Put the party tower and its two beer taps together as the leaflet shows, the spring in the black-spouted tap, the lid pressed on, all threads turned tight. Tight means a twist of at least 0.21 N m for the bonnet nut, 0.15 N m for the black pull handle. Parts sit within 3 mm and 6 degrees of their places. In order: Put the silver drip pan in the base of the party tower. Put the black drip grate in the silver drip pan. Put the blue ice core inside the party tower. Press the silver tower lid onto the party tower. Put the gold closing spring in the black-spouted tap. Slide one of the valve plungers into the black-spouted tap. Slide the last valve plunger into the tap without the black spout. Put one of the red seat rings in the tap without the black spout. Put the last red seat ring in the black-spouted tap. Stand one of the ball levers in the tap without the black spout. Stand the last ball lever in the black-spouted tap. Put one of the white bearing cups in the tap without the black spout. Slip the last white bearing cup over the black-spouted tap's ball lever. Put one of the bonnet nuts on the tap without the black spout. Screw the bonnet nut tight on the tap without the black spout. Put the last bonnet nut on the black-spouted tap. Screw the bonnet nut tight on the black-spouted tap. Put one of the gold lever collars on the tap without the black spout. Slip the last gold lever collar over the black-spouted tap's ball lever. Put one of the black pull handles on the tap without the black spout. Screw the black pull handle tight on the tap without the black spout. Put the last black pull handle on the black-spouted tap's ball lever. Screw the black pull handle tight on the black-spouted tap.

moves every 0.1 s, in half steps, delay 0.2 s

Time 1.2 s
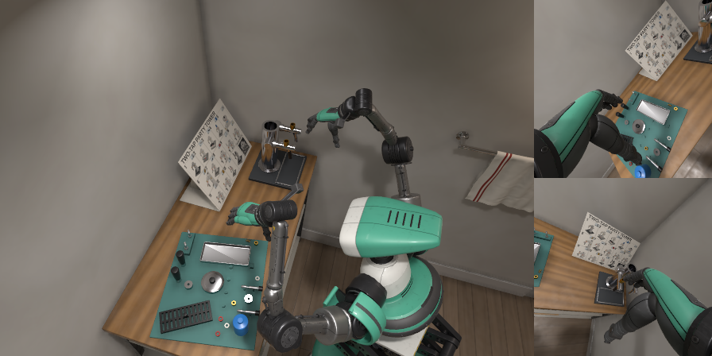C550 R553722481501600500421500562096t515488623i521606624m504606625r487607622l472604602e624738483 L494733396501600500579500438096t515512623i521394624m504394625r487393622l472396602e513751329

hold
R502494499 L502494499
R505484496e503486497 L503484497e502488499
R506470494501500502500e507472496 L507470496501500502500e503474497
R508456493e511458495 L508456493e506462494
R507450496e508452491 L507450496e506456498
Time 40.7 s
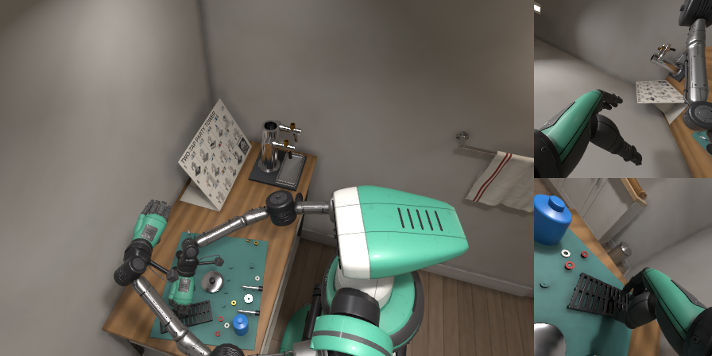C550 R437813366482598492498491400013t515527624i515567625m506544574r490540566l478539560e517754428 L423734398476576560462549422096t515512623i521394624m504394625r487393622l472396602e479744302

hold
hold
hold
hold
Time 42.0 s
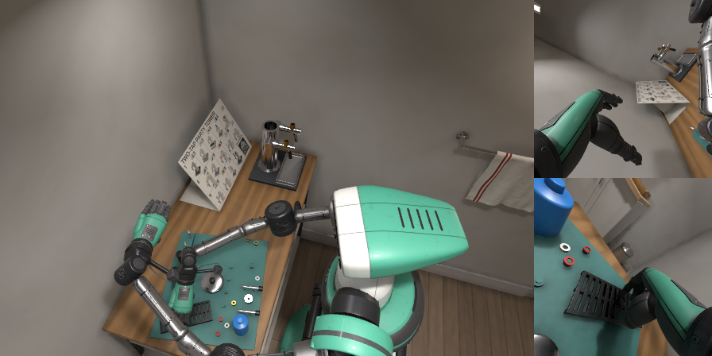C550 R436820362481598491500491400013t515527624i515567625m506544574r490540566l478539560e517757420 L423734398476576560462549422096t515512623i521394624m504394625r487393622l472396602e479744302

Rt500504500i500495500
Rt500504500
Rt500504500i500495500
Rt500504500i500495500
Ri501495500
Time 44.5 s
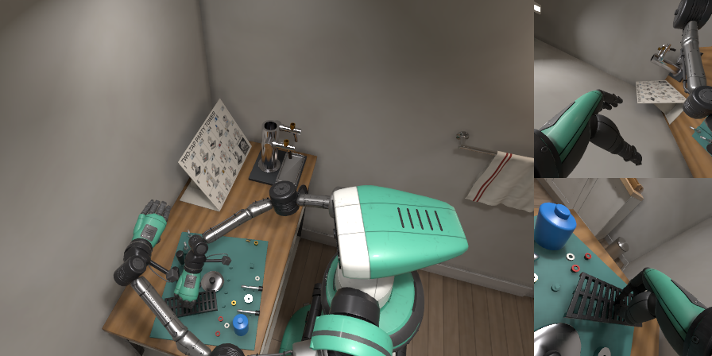C550 R442811372480598495487492401003t515534624i516558625m507545563r490542557l478542551e521754439 L423734398476576560462549422096t515512623i521394624m504394625r487393622l472396602e479744302

R571484587499534498500e577472602
R571484587499536498500e582470590
R571488587499536498500e587474578
R571488589499536498500e592476568
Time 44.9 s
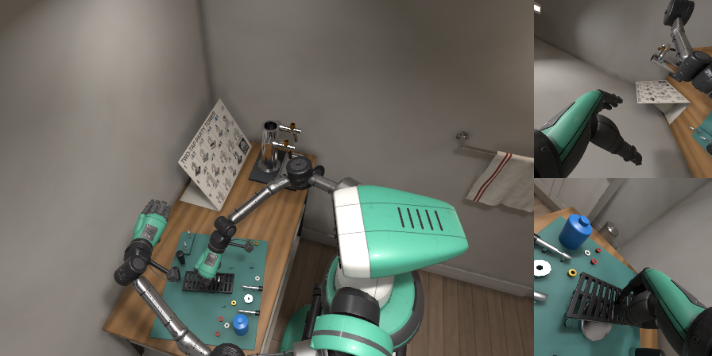C550 R457808390479598500463492407002t515534624i516558625m507545563r490542556l478542551e535749463 L423734398476576560462549422096t515512623i521394624m504394625r487393622l472396602e479744302

R569490589501536497500
R569494589502536499500
R569496589502536499500
R569498589501536497500
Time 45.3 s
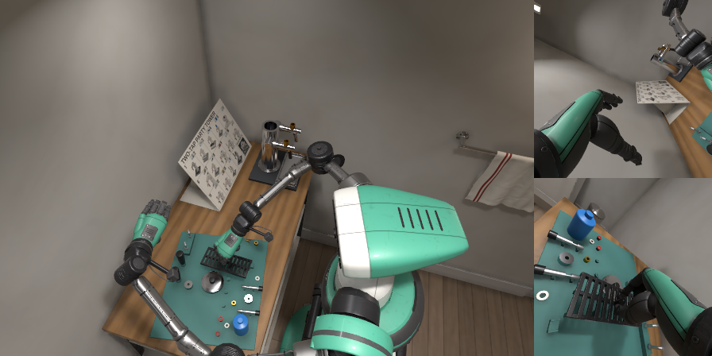C550 R469806406480598504443492418002t515534624i516558625m507545563r490542556l478542551e555744478 L423734398476576560462549422096t515512623i521394624m504394625r487393622l472396602e479744302

R569500589501536497500
R571502589501536497500
R571504589502536499500
R569504589502534499500
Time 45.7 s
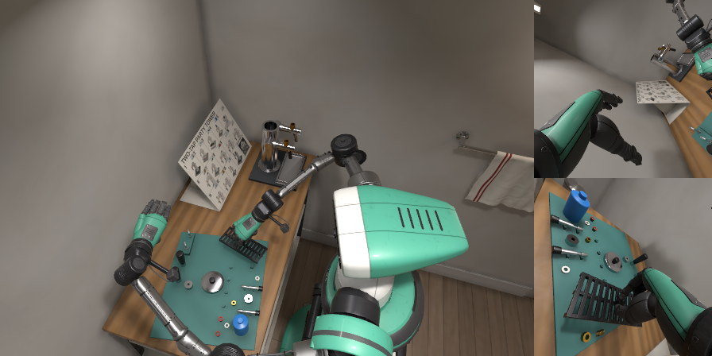C550 R486806427482598510422493438002t515534624i516558625m507545563r490542556l478542551e577741485 L423734398476576560462549422096t515512623i521394624m504394625r487393622l472396602e479744302

R568506590500534500500
R566506593499536498500
R566508593501536497500
R566506593501536497500e580472473
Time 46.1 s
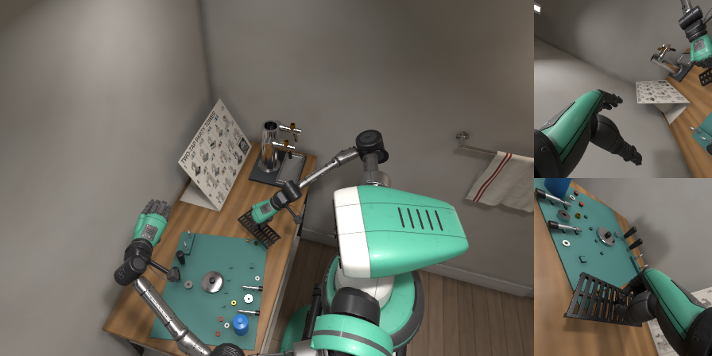C550 R500807446485598515409493459002t515534624i516558625m507545563r490542556l478542551e599735484 L423734398476576560462549422096t515512623i521394624m504394625r487393622l472396602e479744302

R564506593502536499500e578476469
R561506596502536499500
R561506596502536499500
R561506596500536500500
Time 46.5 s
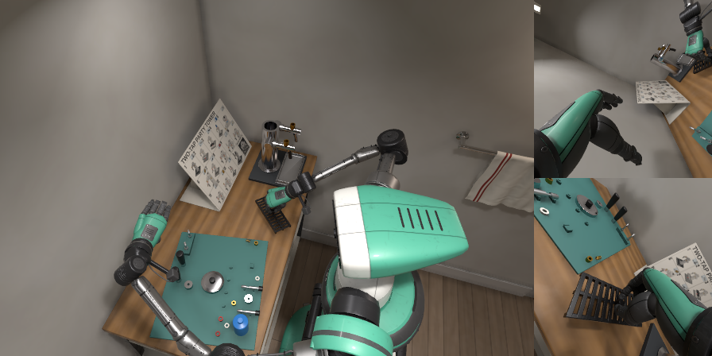C550 R514808465491598518401493484002t515534624i516558625m507545563r490542556l478542551e616729479 L423734398476576560462549422096t515512623i521394624m504394625r487393622l472396602e479744302

R559504597500536500500
R558504599501536497500e536492474
R556504600501536497500
R554504601502536499500
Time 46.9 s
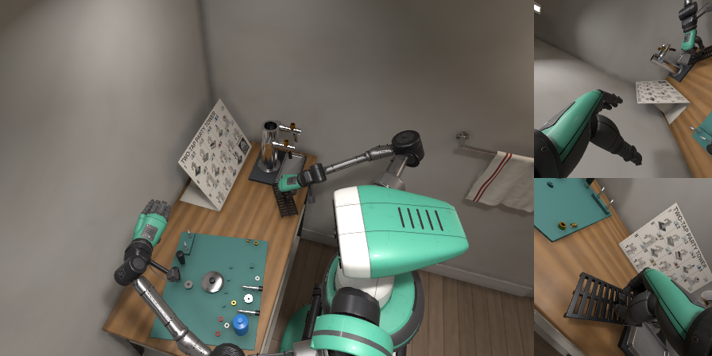C550 R526809485496598520401494510002t515534624i516558625m507545563r490542556l478542551e627724472 L423734398476576560462549422096t515512623i521394624m504394625r487393622l472396602e479744302

R554504601502536499500
R553504599502536499500
R552504599500536500500e507506496
R545502599500534500500
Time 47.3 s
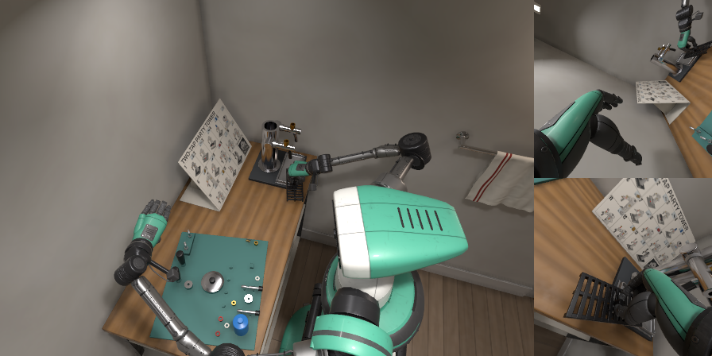C550 R538810506502598521406494535002t515534624i516558625m507545563r490542556l478542551e631723469 L423734398476576560462549422096t515512623i521394624m504394625r487393622l472396602e479744302

R521502590502526499500
R491500574502518499500
R463498555
R450498541
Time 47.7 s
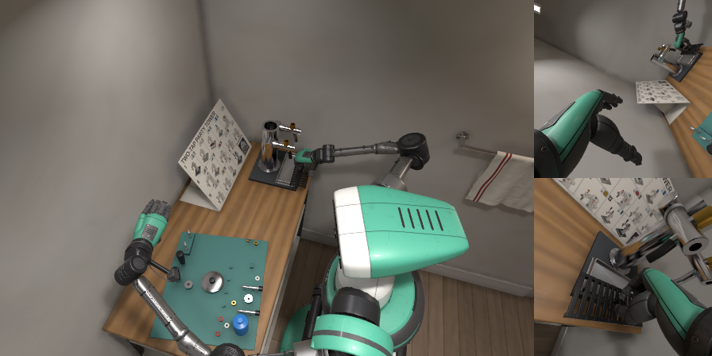C550 R545811525506598520416494554002t515534624i516558625m507545563r490542556l478542551e631724470 L423734398476576560462549422096t515512623i521394624m504394625r487393622l472396602e479744302

R451498525502500499500
R464498518
R478498511
R487498506
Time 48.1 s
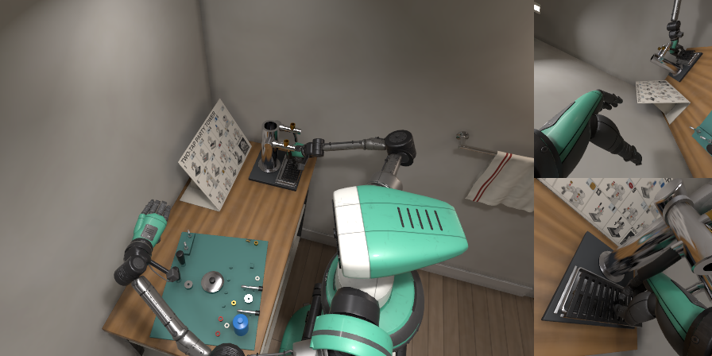C550 R536811533507598520417495556002t515534624i516558625m507545563r490542556l478542551e622727476 L423734398476576560462549422096t515512623i521394624m504394625r487393622l472396602e479744302

hold
hold
hold
hold
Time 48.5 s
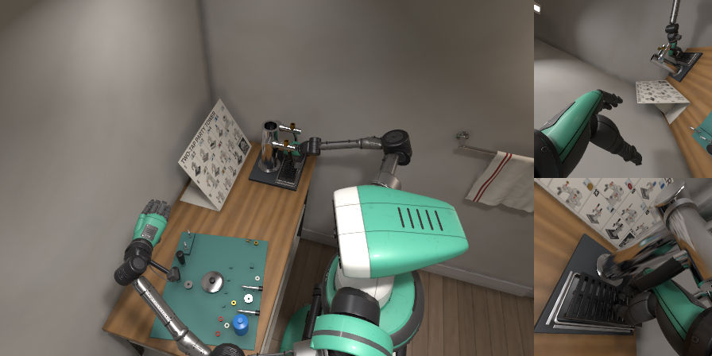C550 R534811534507598521417494556002t515534624i516558625m507545563r490542556l478542551e619728477 L423734398476576560462549422096t515512623i521394624m504394625r487393622l472396602e479744302

hold
R502502499
R502506499
R500510500
R500512500
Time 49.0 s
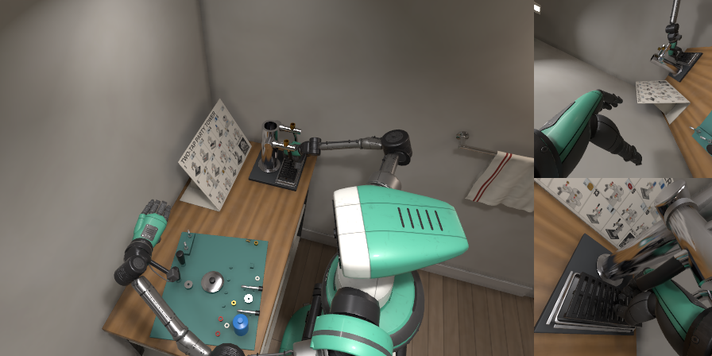C550 R534811534507598521417494556002t515534624i516558625m507545563r490542556l478542551e619728477 L423734398476576560462549422096t515512623i521394624m504394625r487393622l472396602e479744302

R500514500
R500514500
R500518500
R502520499
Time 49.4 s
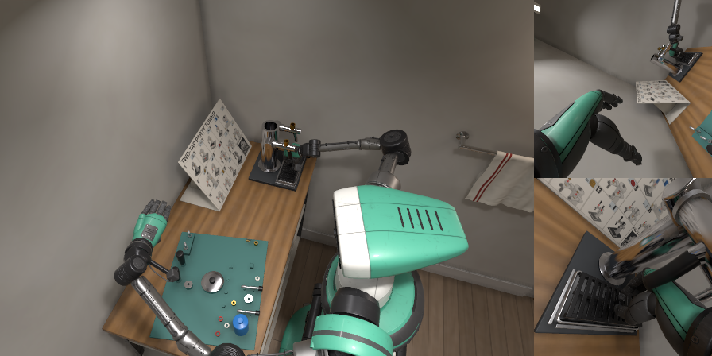C550 R534814534507598521417494556002t515534624i516558625m507545563r490542556l478542551e618728478 L423734398476576560462549422096t515512623i521394624m504394625r487393622l472396602e479744302

R499514498
R500504500
hold
hold
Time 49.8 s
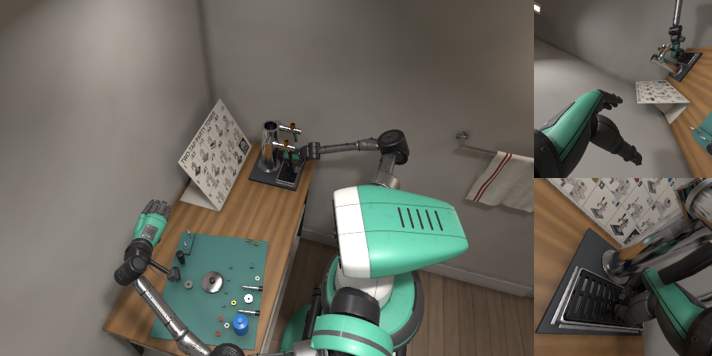C550 R534818534507598521417494556002t515534624i516558625m507545563r490542556l478542551e617729479 L423734398476576560462549422096t515512623i521394624m504394625r487393622l472396602e479744302

Rt500505499i500497499
Rt500499500i500499500
Ri500501500
Rt500498500i500501500
Rt501498500i500502500
Rt500497500i499503500
Rt500491500i499509500m500498503r500500503l500499501
Rt500488500i499510500m500498505r500499504l501497503
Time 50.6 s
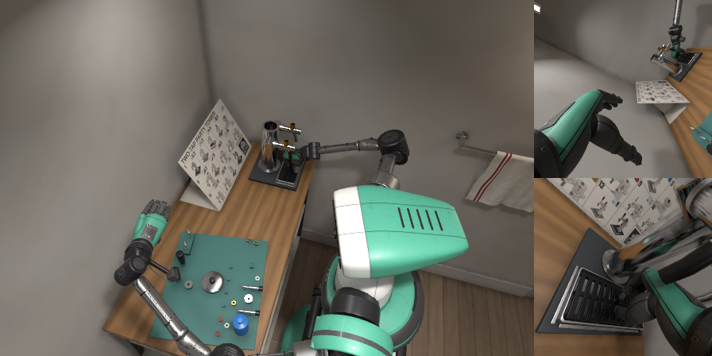C550 R534818534507598521417494556006t515531624i516560626m507545563r490542556l478542551e617729479 L423734398476576560462549422096t515512623i521394624m504394625r487393622l472396602e479744302

Rt500489500m500499507r500497505l501498505
Rt501492500r500499505l500499503
Rr500499504l500500502
Rm500500502r500501503l500500502
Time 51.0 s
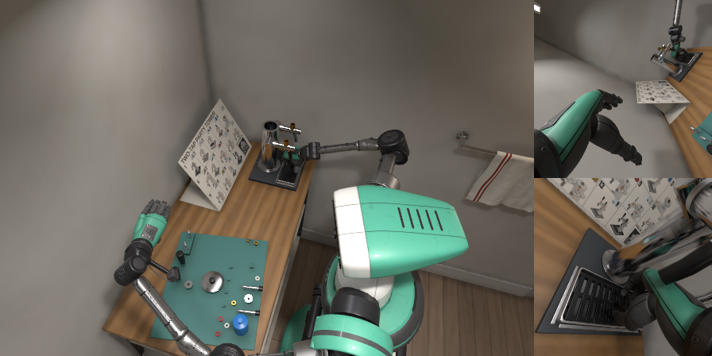C550 R534818534507598521417494556019t514522624i515569626m507543568r490541560l479539554e617729479 L423734398476576560462549422096t515512623i521394624m504394625r487393622l472396602e479744302

R505492496t501498500m499500502r500500502
R512478492t501499500r500500502
R534472481t500502500m500500502l501500502e540492479
R563480466t500505500m500500502
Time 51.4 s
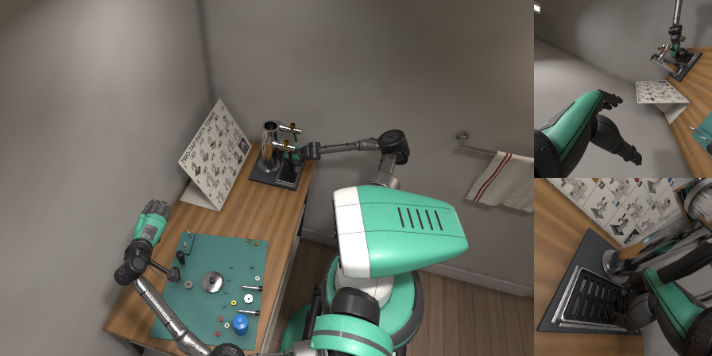C550 R535817534507598521417494556024t515518624i515571626m506543571r490540565l478539557e617729478 L423734398476576560462549422096t515512623i521394624m504394625r487393622l472396602e479744302

R563492441m500500502
R532502415498496501500l500500501
R490502399496494501500
R462504397496492499500
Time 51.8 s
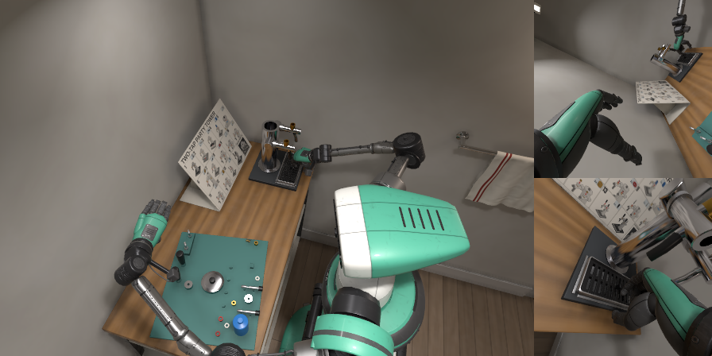C550 R545813525507598521417494556019t515522624i515571626m506543573r490540566l479539559e628726472 L423734398476576560462549422096t515512623i521394624m504394625r487393622l472396602e480743302

R446504399496492499500e490520507
R440504399496492499500
R438502400496492499500
R433498404496492501500
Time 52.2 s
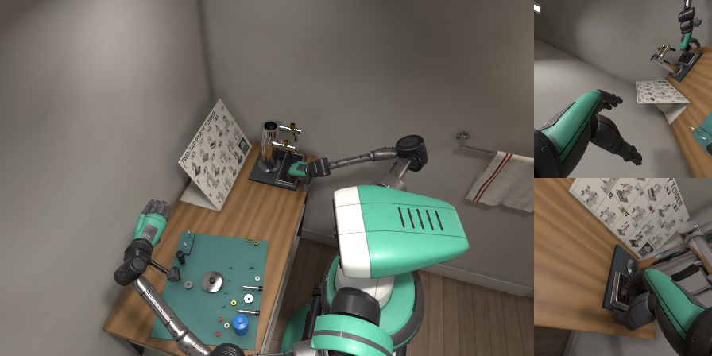C550 R538814506506598519415495552019t515523624i515571626m506543574r490540566l479539559e630727470 L423734398476576560462549422096t515512623i521394624m504394625r487393622l472396602e479743302

R431498406496494501500
R426496410496492499500
R423494413494492500500
R418494417494492500500
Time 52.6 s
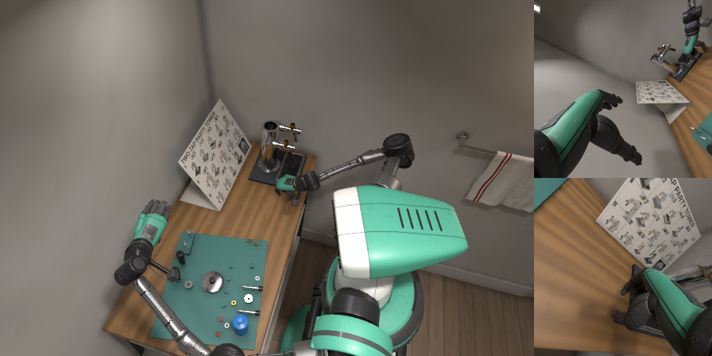C550 R523814484504598517412496547019t515523624i515571626m506543574r490540566l479539559e621731476 L423734398476576560462549422096t515512623i521394624m504394625r487393622l472396602e479744302

R414492420496492501500
R410490425496492501500
R407488430496492501500e385508515
R405484435496492501500
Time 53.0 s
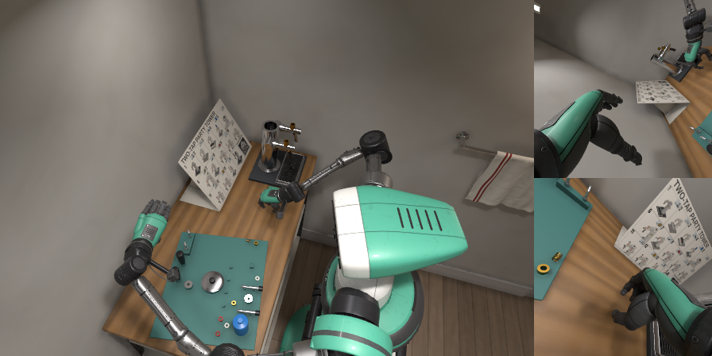C550 R506813467504599514409497542019t515523624i515571626m506543574r490540566l479539559e603735484 L423734398476576560462549422096t515512623i521394624m504394625r487393622l472396602e479744302

R407482435496494501500
R411484429496494501500
R421482420496492501500
R434480409496492501500e404500475
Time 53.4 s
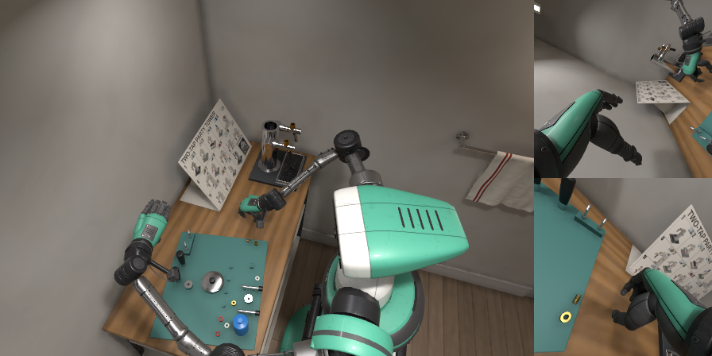C550 R487810453503599511407499537019t515523624i515571626m506543574r490540566l479539559e579736485 L423734398476576560462549422096t515512623i521394624m504394625r487393622l472396602e479744302

R452480398496492501500e412494473
R466482391496492501500
R480484387496492501500
R492484385496492501500
